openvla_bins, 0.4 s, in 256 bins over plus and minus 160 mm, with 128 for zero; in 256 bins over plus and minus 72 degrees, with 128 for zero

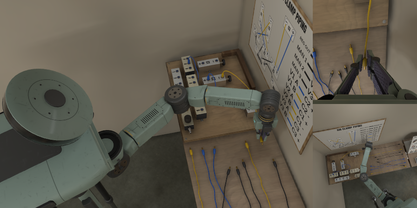R 456 137 1388, 12 60 79, 99 -10 -8, 11. Base. Camera 1326, -12 -59 -80

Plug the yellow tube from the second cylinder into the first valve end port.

89 51 119 150 145 145 0 128 128 128
